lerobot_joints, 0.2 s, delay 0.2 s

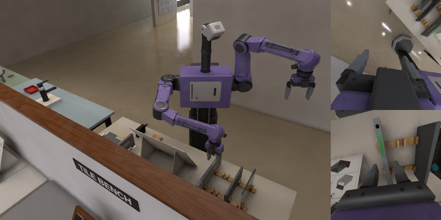R joints 85 9 83 82 56 98 -107, 482 46 151, 0 0 -100, 49 87 0, 44. L joints 170 -14 -52 101 48 -101 -23, 345 466 498, 0 0 -100, 0 -100 0, 94. Torso joints 802. Base. Camera 1444 -59 1157, -82 -13 -56, -12 99 -6
{"right_j1.pos": 85.1, "right_j2.pos": 9.1, "right_j3.pos": 83.3, "right_j4.pos": 82.0, "right_j5.pos": 56.2, "right_j6.pos": 98.1, "right_j7.pos": -107.1, "right_grip.pos": 47, "left_j1.pos": 169.6, "left_j2.pos": -13.8, "left_j3.pos": -52.4, "left_j4.pos": 101.3, "left_j5.pos": 47.8, "left_j6.pos": -100.6, "left_j7.pos": -22.7, "left_grip.pos": 100, "t1.pos": 801.7, "forward.pos": 0.0, "left.pos": 0.0, "turn_left.pos": 0.0}

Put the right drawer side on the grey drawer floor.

{"right_j1.pos": 84.2, "right_j2.pos": 9.6, "right_j3.pos": 82.8, "right_j4.pos": 80.7, "right_j5.pos": 56.1, "right_j6.pos": 96.9, "right_j7.pos": -108.3, "right_grip.pos": 47, "left_j1.pos": 169.6, "left_j2.pos": -13.8, "left_j3.pos": -52.4, "left_j4.pos": 101.2, "left_j5.pos": 47.9, "left_j6.pos": -100.6, "left_j7.pos": -22.6, "left_grip.pos": 100, "t1.pos": 801.7, "forward.pos": 0.0, "left.pos": 0.0, "turn_left.pos": 0.0}
